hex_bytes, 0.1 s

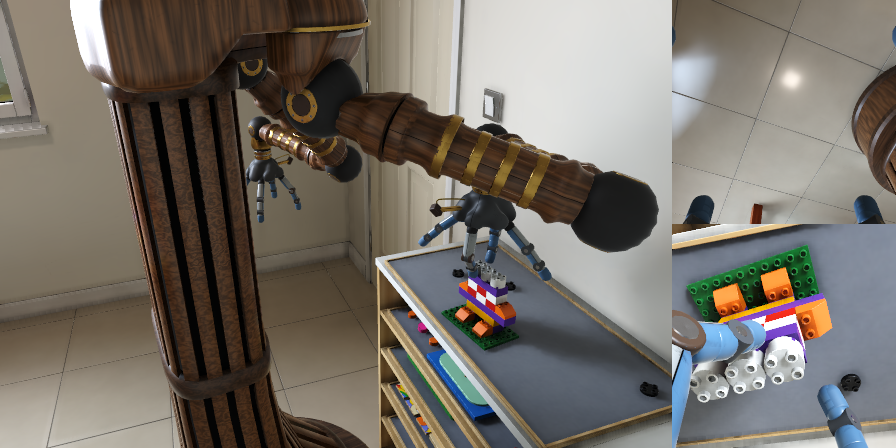R 301 617 1085, -1 100 -1, 61 1 79, 70, tips 0 -33 180, 146 0 157, 0 57 185, -146 0 157. L -277 753 1807, 0 100 -1, 99 0 -11, 195, tips 0 110 179, 110 0 179, 0 -110 179, -110 0 179. Base. Camera 767, -2 42 91, 100 4 0

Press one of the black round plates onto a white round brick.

8067FE7EF800800800B1A8007CB7F28008008008007DC7CD800800800800800800800800800000800800800800800800800800800800800800800800800
